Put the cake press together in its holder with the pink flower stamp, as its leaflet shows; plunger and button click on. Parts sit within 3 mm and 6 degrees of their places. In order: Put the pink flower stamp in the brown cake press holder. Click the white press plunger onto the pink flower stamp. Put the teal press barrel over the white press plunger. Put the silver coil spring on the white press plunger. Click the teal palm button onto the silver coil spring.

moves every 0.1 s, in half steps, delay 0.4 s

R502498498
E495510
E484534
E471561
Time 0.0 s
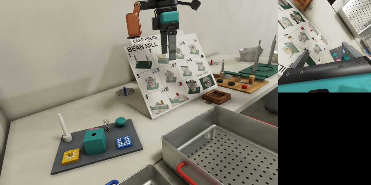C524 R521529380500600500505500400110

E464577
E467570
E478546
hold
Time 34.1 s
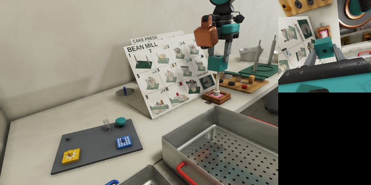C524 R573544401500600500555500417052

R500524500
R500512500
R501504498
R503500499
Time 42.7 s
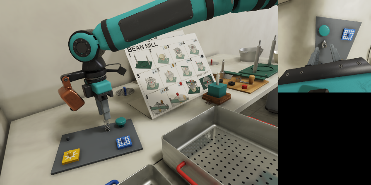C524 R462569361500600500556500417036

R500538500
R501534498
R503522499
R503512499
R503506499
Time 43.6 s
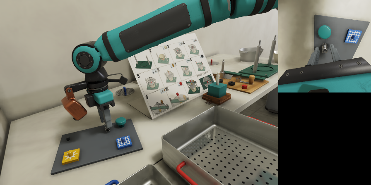C524 R462578361500600500556500417036

hold
hold
R503496499
R503496499500500500494
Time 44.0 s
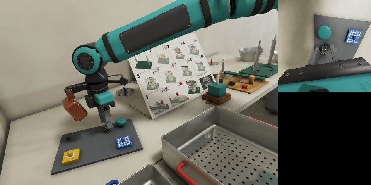C524 R462579361500600500556500417032

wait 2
R501486498
R503474499
R503458499
R509450501
R528446509
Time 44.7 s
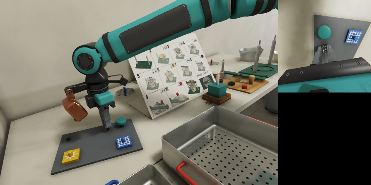C524 R462578361500600500556500417017

R555448518
R585452531
R605456537
R616460543
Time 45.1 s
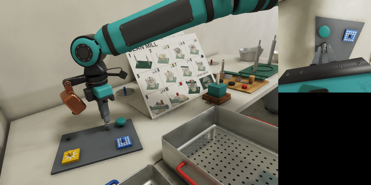C524 R463572361500600500556500417017

R619464542
R621468543
R622470542
R623472543
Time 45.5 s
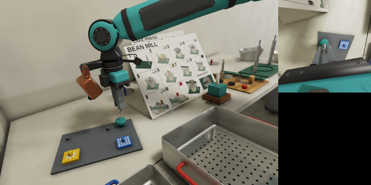C524 R478564367499600500556500417017

R623472543
R622474544
R621474543
R623476543
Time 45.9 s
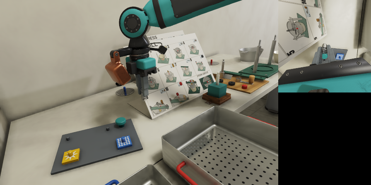C524 R499558375499600500556500417017

R623476543
R623478543
R622478544
R622478544
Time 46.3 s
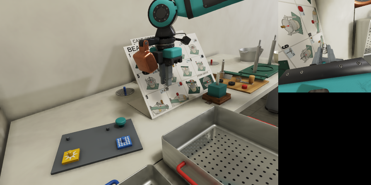C524 R521554383499600500556500417017

R622480544
R621482543
R617482541
R603486536
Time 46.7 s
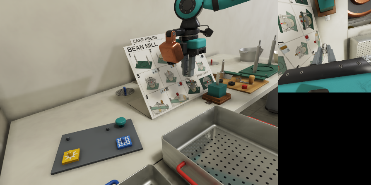C524 R543550391499600500556500417017

R586488530
R562494523
R540496515
R520502509
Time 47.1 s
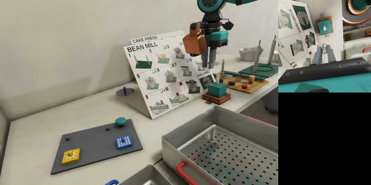C524 R564547398499600500556500417017

R509504504
hold
hold
hold
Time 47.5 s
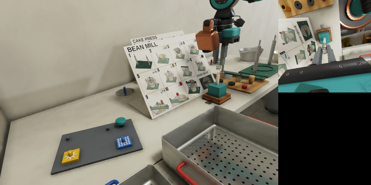C524 R574547402500600500556500417017

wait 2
R501500498
R501502498
R503504499
R503508499
R503510499
R501510498
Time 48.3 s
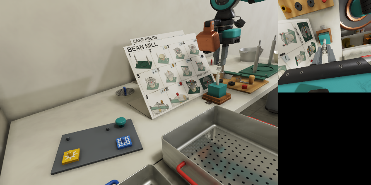C524 R575547402500600500556500417017

R501510498
R503510499
R503512499
R503512499
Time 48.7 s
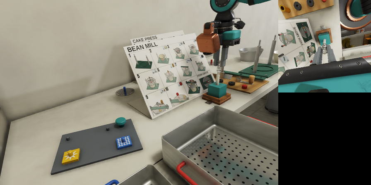C524 R575549402500600500556500417017

R501512498
R500512500
R502510501
R502512501
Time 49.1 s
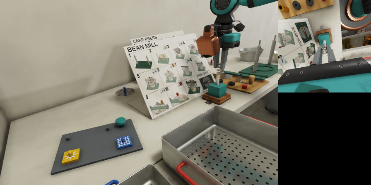C524 R575551402500600500556500417017

R503510499
R501512498
R501512498
R503512499
